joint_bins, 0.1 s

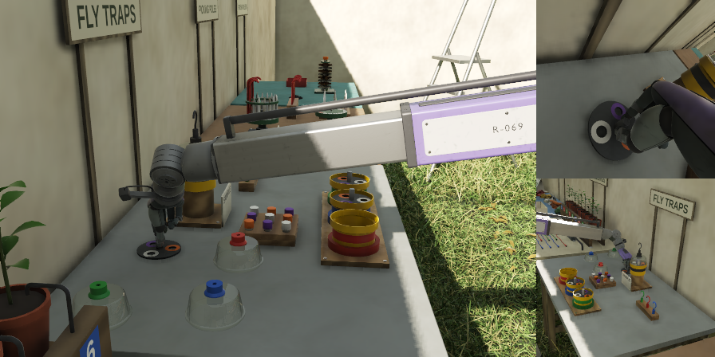R joints 9 79 311 -36 -64 73, 872 -219 24, 0 0 -100, 34 -94 0, 0, tips 16 41 122, 15 65 123, 6 36 86, -9 31 78, -18 32 69. Torso joints 672. Base. Camera 598 880 521, 3 -95 -30, -100 -4 0

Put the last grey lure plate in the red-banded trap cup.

128 128 128 128 128 128 0 128 128 128 128 128 128 128 128 128 128 128 128 128 128 128 128 128 128 128
